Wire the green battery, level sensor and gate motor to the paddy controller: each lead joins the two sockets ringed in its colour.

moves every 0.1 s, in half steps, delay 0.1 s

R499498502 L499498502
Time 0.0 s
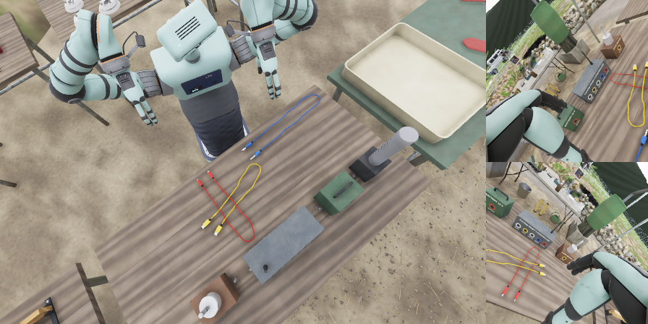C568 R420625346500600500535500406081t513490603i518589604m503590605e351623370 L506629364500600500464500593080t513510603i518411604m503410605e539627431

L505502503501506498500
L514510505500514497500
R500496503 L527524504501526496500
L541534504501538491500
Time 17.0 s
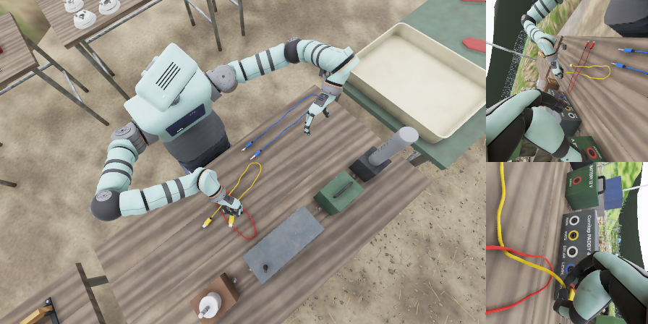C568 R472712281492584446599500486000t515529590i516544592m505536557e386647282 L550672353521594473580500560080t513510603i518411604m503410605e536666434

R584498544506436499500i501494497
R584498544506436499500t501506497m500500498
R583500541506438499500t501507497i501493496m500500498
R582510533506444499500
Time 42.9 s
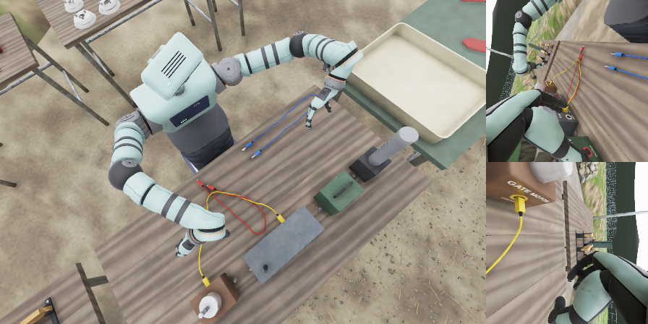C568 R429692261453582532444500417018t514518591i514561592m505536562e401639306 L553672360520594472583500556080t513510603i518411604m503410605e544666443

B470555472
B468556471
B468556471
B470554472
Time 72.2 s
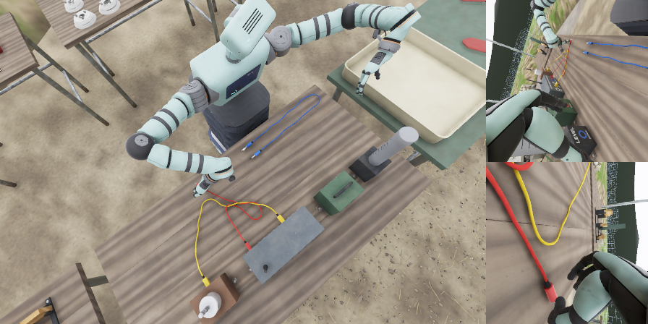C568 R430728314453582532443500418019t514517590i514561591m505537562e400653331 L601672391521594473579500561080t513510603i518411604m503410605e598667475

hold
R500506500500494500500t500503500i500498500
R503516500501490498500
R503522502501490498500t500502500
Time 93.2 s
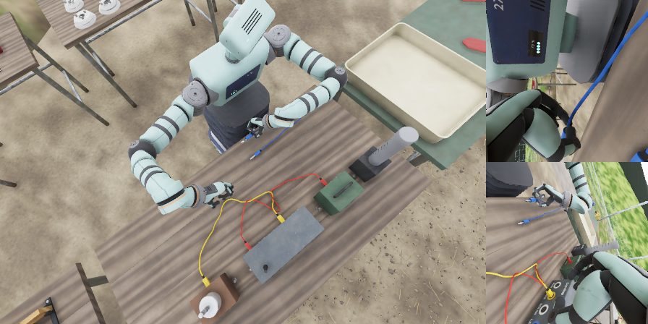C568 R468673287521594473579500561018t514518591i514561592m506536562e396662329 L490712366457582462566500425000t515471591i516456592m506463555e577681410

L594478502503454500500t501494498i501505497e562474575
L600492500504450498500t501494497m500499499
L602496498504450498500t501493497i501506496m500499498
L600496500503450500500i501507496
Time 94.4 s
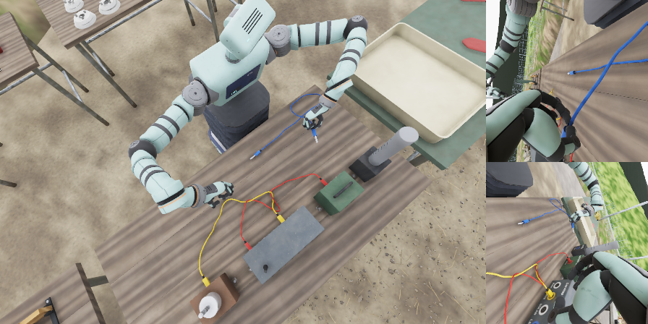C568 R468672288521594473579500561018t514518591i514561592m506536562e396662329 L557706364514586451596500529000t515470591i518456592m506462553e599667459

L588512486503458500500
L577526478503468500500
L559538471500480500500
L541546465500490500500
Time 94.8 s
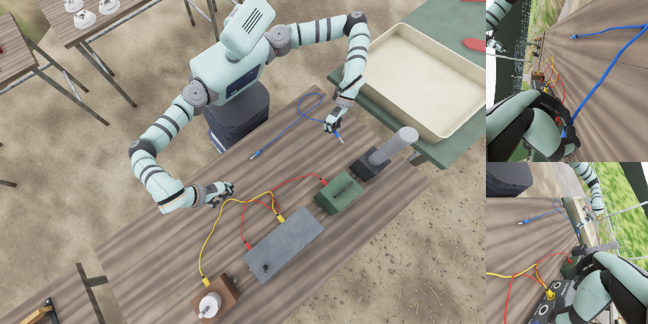C568 R468672288521594473579500561018t514518591i514561592m506536562e396662329 L578710362528587460582500557000t515470591i518456592m506462553e599667462

L532548464
L526546467
L517538473
L511526481
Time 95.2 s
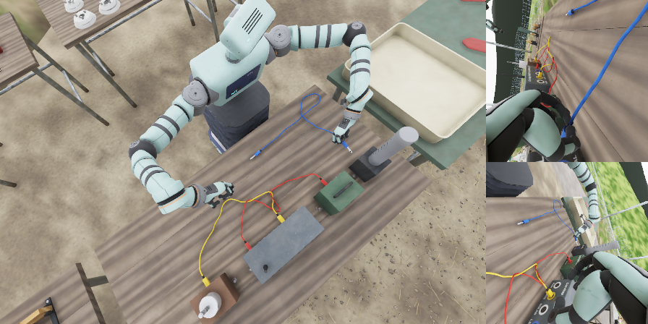C568 R468673287521594473579500561018t514518591i514561592m506536562e396662329 L587720354529588462579500561000t515470591i518456592m506462553e599673455

L506512492t500494497i499506496
Lt500496497i499505497
Lt500496498i499504498m500500501
Lm500501502
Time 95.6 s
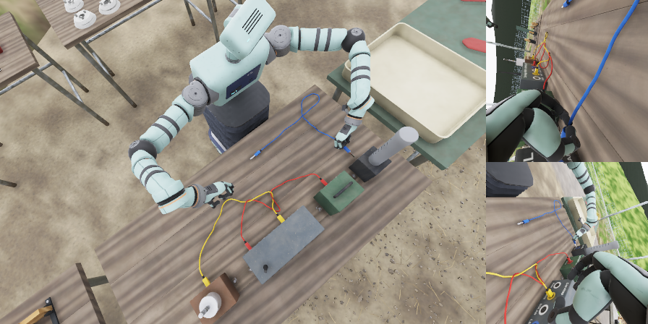C568 R468672288521594473579500561018t514518591i514561592m506536562e396662329 L589724351530588462579500561000t514470591i516456592m506462553e599676453

hold
Lm500501502
L509496501498500499500
L519496501498498499500
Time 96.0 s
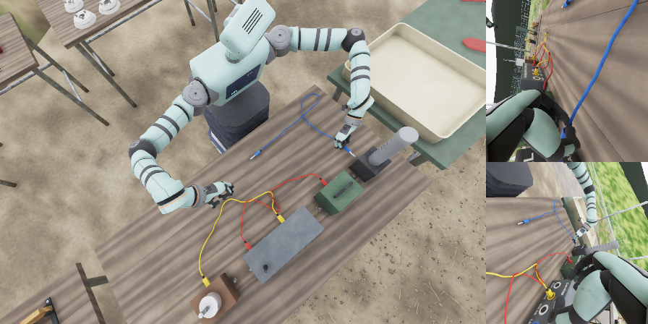C568 R468673287521594473579500561018t514518591i514561592m506536562e396662329 L589724351530588462579500561000t514470591i516455593m506463555e599676453

L518496498e499500492
L512496496
L506496495
L505496493498500499500
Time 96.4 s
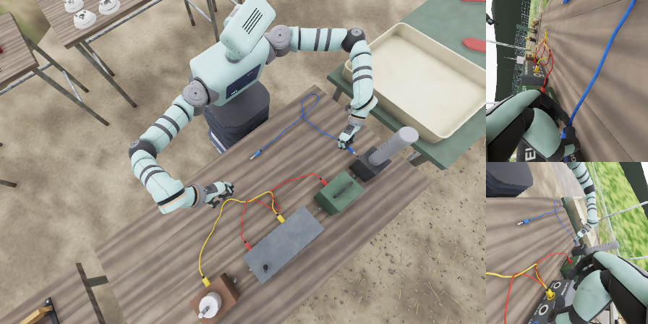C568 R468672288521594473579500561018t514518591i514561592m506536562e396662329 L592724350530587462579500562000t514470591i516455593m506463555e599676452

L506496495
L505498496
hold
L500496500
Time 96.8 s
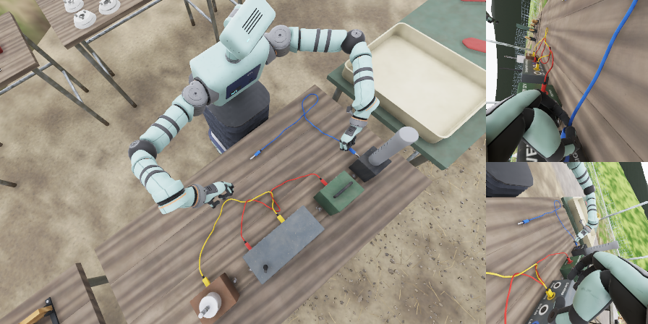C568 R468673288521594473579500561018t514518591i514561592m506536562e396662329 L594724348531587461579500562000t514470591i516455593m506463555e599677451

hold
hold
L503496500
L506496495
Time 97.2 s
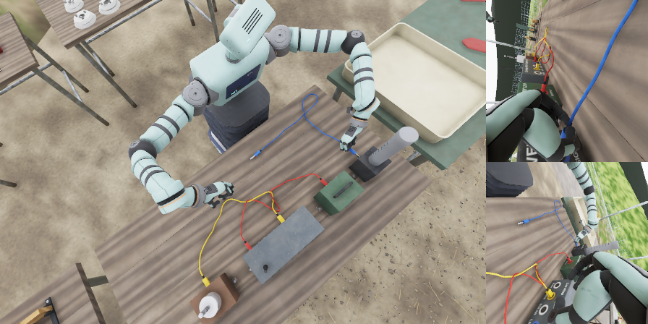C568 R468673288521594473579500561018t514518591i514561592m506536562e396662329 L594724348531587461579500562000t514470591i516455593m506463555e599677451

L506496492
L507496493
L509496491t500495498i501505497
L510498490t500494497m500499499
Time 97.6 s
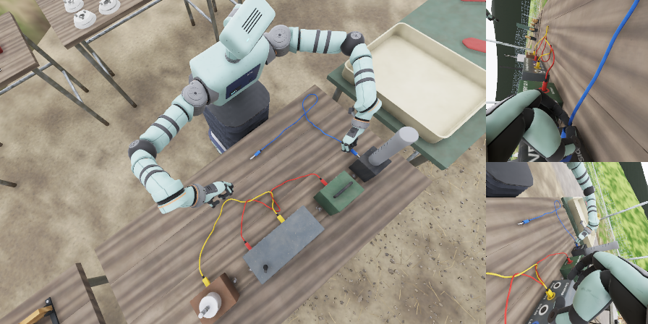C568 R468672288521594473579500561018t514518591i514561592m506536562e396662329 L595724346531587461579500562000t515470591i516455593m506463555e599678449

L509498491t500493497i501506496
L509498491i501507496m500499498
L512496489t500492497
L515496486
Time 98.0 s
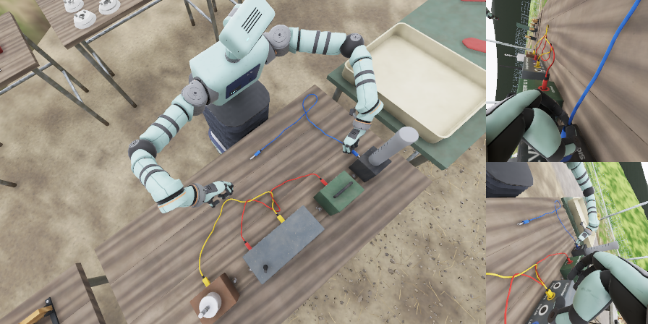C568 R467672288521594473579500561018t514518591i514561592m506536562e397662329 L596724345530587461579500561000t515470590i516456592m506462554e598678447

L517496483m500500499
L519498484
L514496488
L515494489
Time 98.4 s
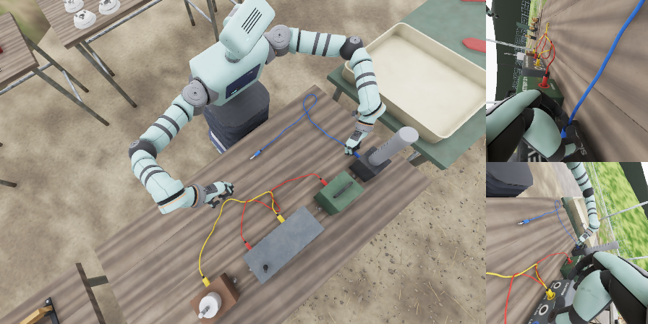C568 R468672288521594473579500561018t514518591i514561592m506536562e397663329 L598724343530587461579500561000t516470590i516455592m506462553e598680445

L516494487
L515494489
L511494491
L508494496
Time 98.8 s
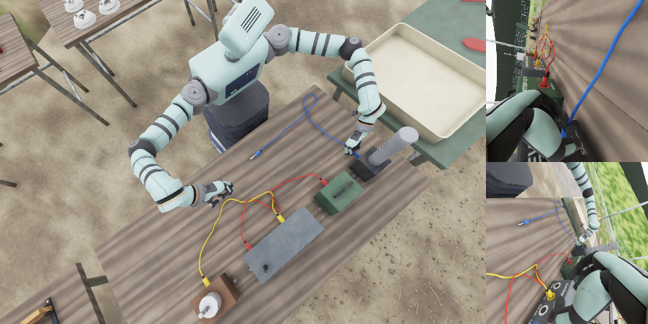C568 R467672288521594473579500561018t514518591i514561592m506536562e397663329 L598724343530587461579500561000t516470590i516456591m506462553e597680444

L504494501
L500494503
L500496503
L499496504
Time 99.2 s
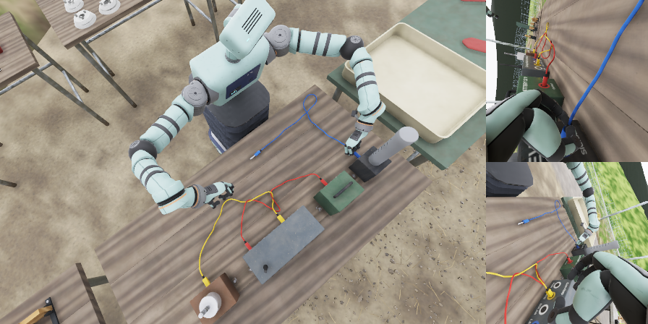C568 R468673287521594473579500561018t514518591i514561592m506536562e397663329 L598724343531587461579500561000t515470590i516455592m506462553e598679445

hold
hold
R507500517498508499500 Lt500494497i501507496
R518504534497518498500 Lt500497498i501502497m500500502
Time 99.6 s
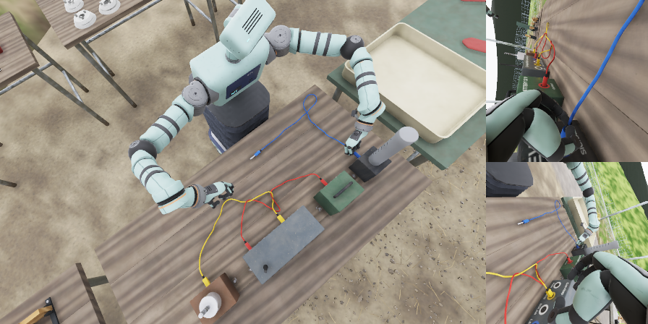C568 R468673288521594473580500560018t514518591i514561592m506536562e396662329 L598724343531587461579500562000t515470591i516455592m506462553e598679446

R528508554495528497500 Lt499504501i499494499m500501506
R538512568495536497500 Lt500508501i499488499
R545516578495542497500 Lt499510501i498488500m499500505
R550518586493546495500 L499494502i499491500m499500505
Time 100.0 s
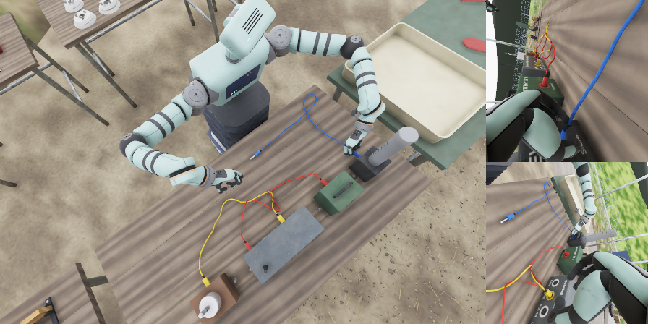C568 R475676300514593465592501539018t514518591i514561592m506536562e389660335 L598724344531587461579500562006t514474591i515448591m506463558e598679446

R550520589492548497500 L494480508t500503499i500497500
R550520589492548497500 L490464515i500499500
R553518588492546497500 L488450524e502468514
R554518587494548498500 L490440532502500501500
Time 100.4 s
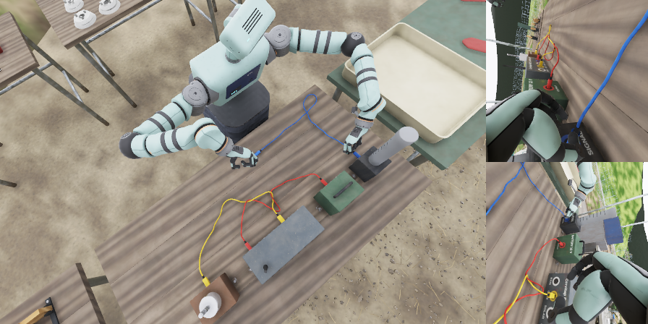C568 R485681319501590456600501504018t514518591i514561592m506536562e389659335 L596719346531587461579500562013t514479591i514442591m505463562e598677447

R552518586494548501500 L495434545505500503500t500501500
R551516587494548501500 L503430558505500503500i500499500
R553516588493550500500 L509426567507502505500
R553516588492550501500 L512424574507502507500t500502500i500498500
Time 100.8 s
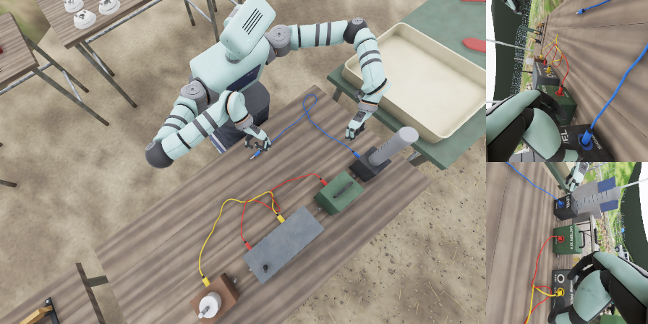C568 R497686338484587454594501467018t514518591i514561592m506536562e416655324 L596704356529588463579499562014t514480590i514442591m505463562e599668456

R552516586492548504500 L513424575507502507500
R550516582493548503500 L515424576508502506500
R543516574496544502500 L513424575508500506500
R536512564496536502500 L512424574508500506500t499502500i499499500
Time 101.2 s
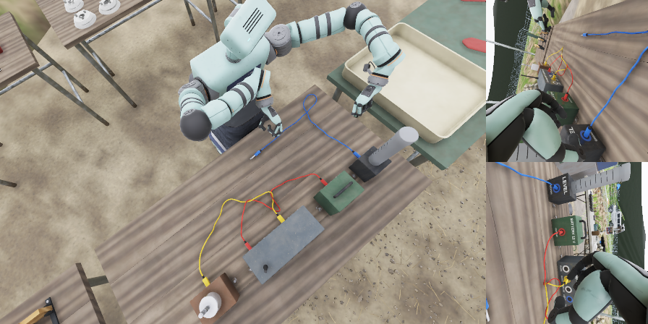C568 R508690356464583458576500435018t514518591i514561592m506536562e451633336 L599688373525591468579500561017t514481590i514440591m505463562e598662468

R524508546496526502500 L510430566508502506500
R514506529499516502500 L507440556507502505500i500499500
R507502515501508498500 L505454542505500503500i500499500
R500498503501502498500 L503470527
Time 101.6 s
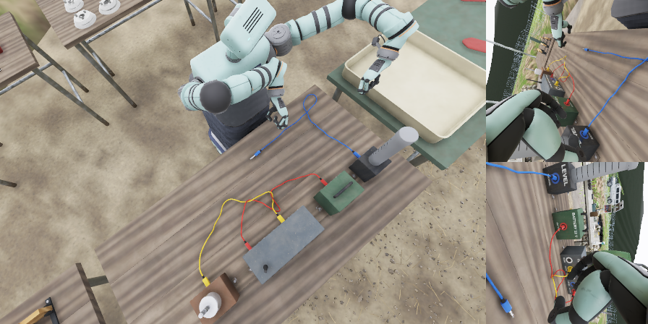C568 R513692365455582463563499422018t514518591i514561592m506536562e467625352 L601675387521593472580500560019t513483590i514439591m505463562e596657477

L501484513
hold
hold
hold
hold
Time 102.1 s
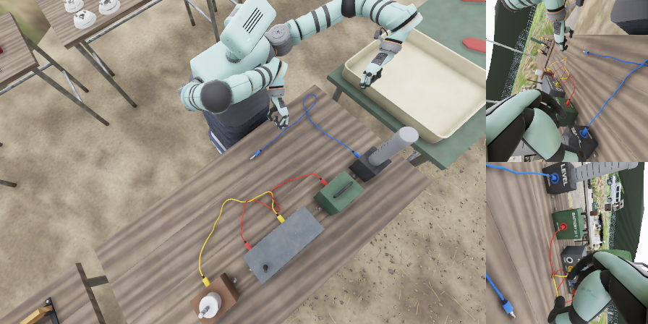C568 R513692365456582464563500422018t514518591i514561592m506536562e468625353 L602672390521594472580500560019t513483590i514439592m505463562e595656479

hold
R494498498 L494496498
hold
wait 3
B500491501
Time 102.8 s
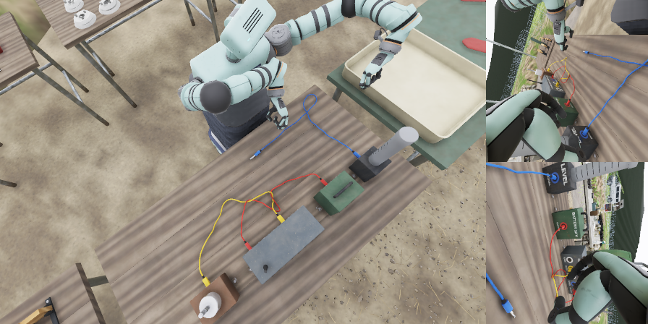C568 R512692365456582464563500422018t514518591i514561592m506536562e467625353 L602672389521594472580500560019t513483590i514439592m505463562e595656479

B500476501
L487492494 B499464502
B499460502
B499464502
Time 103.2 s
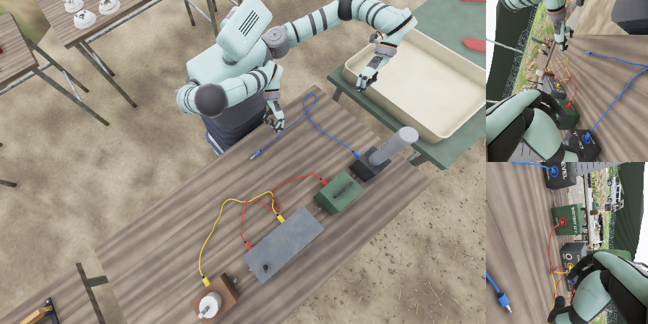C568 R506692360456582463563500422018t514518591i514561592m506536562e460625347 L595672385520594472579501561019t513483590i514439592m505463562e588656473

B500478501
L514504512500500503500
L515504513
hold
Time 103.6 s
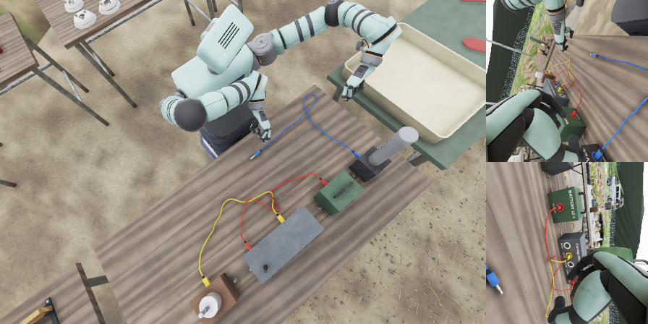C568 R496692353456582464563499423018t514518591i514561592m506536562e453625341 L585671378521594473579500561019t513483590i514439592m505463562e579656468

hold
hold
hold
hold
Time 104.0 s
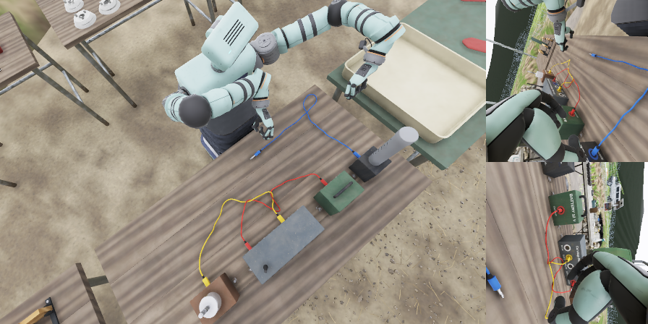C568 R498692354456582463563499423018t514518591i514561592m506536562e452625341 L586672379520594473579500561019t513483590i514439592m505463562e580656468

hold
hold
hold
R496514499
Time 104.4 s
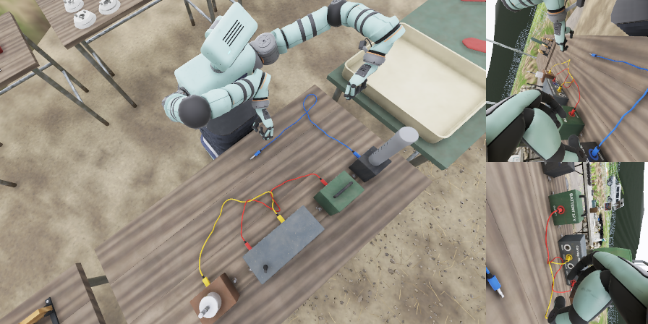C568 R498692354456582463563500423018t514518591i514561592m506536562e453625341 L587672379520594473579500561019t513483590i514439592m505463562e580656468

R497536500
R499558502
R500576503e544550487
R499582504e545556485
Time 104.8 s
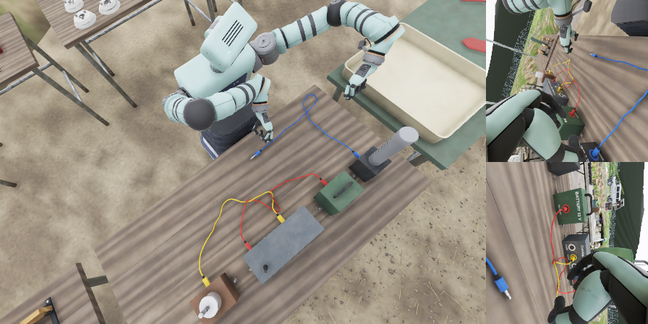C568 R498700354456582463563499423018t514518591i514561592m506536562e457628341 L586672379520594473579500561019t513483590i514439592m505463562e580656468

R498580503e542558488
R496574502e537556489
R497564500e530552489
R497548500
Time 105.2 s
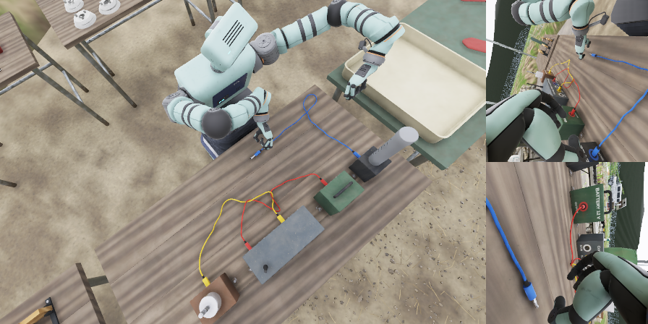C568 R498719355456582463563500423018t514518591i514561592m506536562e466640339 L587672379520594473579500561019t513483590i514439592m505463562e580656468

R497534500
R497516500
hold
hold
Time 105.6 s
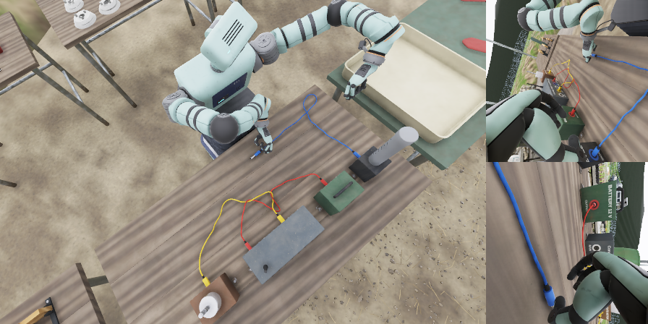C568 R498727355456582463563499423018t514518591i514561592m506536562e470646339 L587672379520594473579500561019t513483590i514439592m505463562e580656468

hold
R494510501502500501500t500505500i500495500
R494522501t500503499i500497499
R497524500t500502500i500498500
R497520500500498500500t500503500i500497500
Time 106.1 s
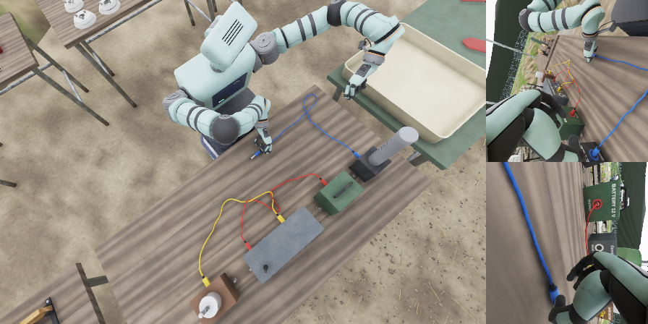C568 R498730355455582464563500423014t514520591i514558592m506536562e471648338 L587672379520594473579500561019t513483590i514439592m505463562e580656468

R496516502
R497512500
R497506500t500500499i500498499
Rt500499500i500499500
